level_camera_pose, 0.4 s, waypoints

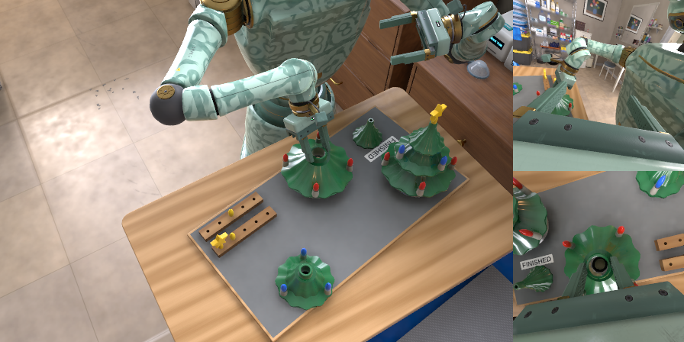R 101 997 742, 24 91 -33, -80 -1 -60, 44. L 272 807 914, -99 16 -7, -7 -3 100, 110. Base. Camera 1115, -4 82 57, 100 5 0
R525749435524591467420499440044 L568702479401516493493497600110 B500500500

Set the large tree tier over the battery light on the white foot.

R525749435524591467420499440060
